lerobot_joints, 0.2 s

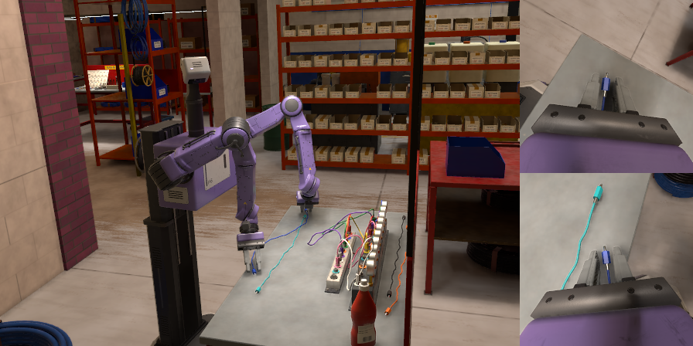R joints 124 -10 29 128 -78 -69 19, 362 -193 18, 35 -55 -76, -85 -53 0, 27. L joints 127 30 5 118 -62 -74 16, 334 418 18, -29 58 -76, 89 45 0, 27. Torso joints 677. Base. Camera 1113 -1666 859, -42 86 -29, 91 42 -5
{"right_j1.pos": 124.5, "right_j2.pos": -9.8, "right_j3.pos": 29.1, "right_j4.pos": 128.0, "right_j5.pos": -77.8, "right_j6.pos": -69.3, "right_j7.pos": 18.7, "right_grip.pos": 29, "left_j1.pos": 126.6, "left_j2.pos": 29.9, "left_j3.pos": 5.4, "left_j4.pos": 117.9, "left_j5.pos": -62.5, "left_j6.pos": -73.8, "left_j7.pos": 16.0, "left_grip.pos": 29, "t1.pos": 676.9, "forward.pos": 0.0, "left.pos": 0.0, "turn_left.pos": 0.0}

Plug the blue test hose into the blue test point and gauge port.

{"right_j1.pos": 124.0, "right_j2.pos": -9.8, "right_j3.pos": 28.9, "right_j4.pos": 127.7, "right_j5.pos": -78.0, "right_j6.pos": -69.3, "right_j7.pos": 18.7, "right_grip.pos": 29, "left_j1.pos": 126.2, "left_j2.pos": 29.9, "left_j3.pos": 5.5, "left_j4.pos": 117.6, "left_j5.pos": -62.6, "left_j6.pos": -73.6, "left_j7.pos": 16.0, "left_grip.pos": 29, "t1.pos": 676.5, "forward.pos": 0.1, "left.pos": 0.0, "turn_left.pos": 0.0}
